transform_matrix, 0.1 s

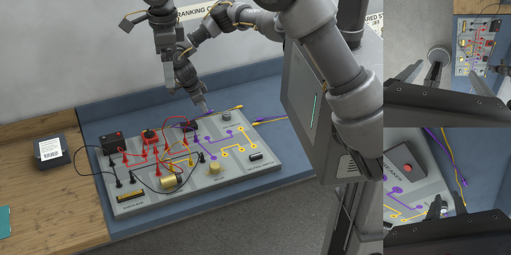R 311 -586 90, -33 -11 -94, 11 -99 8, 28. L 451 -80 590, 0 0 -100, 0 -100 0, 110. Base. Camera 470 828 1135, -6 -78 -63, -99 12 -5
right matrix: 0.937 0.113 -0.330 0.311 0.079 -0.990 -0.115 -0.586 -0.340 0.081 -0.937 0.090; gripper: 0.028
left matrix: 1.000 0.004 -0.002 0.451 0.004 -1.000 0.003 -0.080 -0.002 -0.004 -1.000 0.590; gripper: 0.110
base: 0.000 0.000 0.000

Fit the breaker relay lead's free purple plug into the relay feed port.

right matrix: 0.797 0.315 -0.515 0.308 0.234 -0.948 -0.217 -0.608 -0.556 0.052 -0.829 0.081
left matrix: 1.000 0.004 -0.002 0.450 0.004 -1.000 0.003 -0.080 -0.002 -0.003 -1.000 0.590
